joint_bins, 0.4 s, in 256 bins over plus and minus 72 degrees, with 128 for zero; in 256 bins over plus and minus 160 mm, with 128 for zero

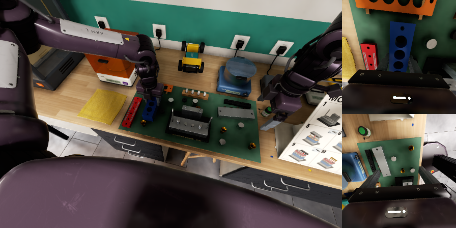R joints 127 50 -121 115 -79 20 60, 440 -232 955, 0 0 -100, -100 0 0, 110. L joints 107 37 -127 100 -61 9 -29, 484 200 808, 0 0 -100, 0 -100 0, 50. Torso joints 664. Base. Camera 121 16 1359, 50 13 -86, 24 -97 0

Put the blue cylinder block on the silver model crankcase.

128 128 128 128 128 128 128 255 135 130 131 132 121 133 129 93 128 128 128 128
